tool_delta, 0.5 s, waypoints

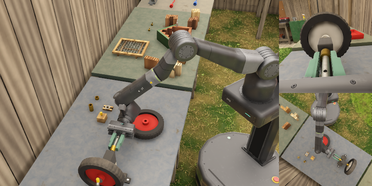R -136 960 773, -28 0 -96, -96 0 28, 21. Camera 1086, -2 66 75, 100 3 0

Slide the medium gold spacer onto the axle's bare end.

R500500508500499500535
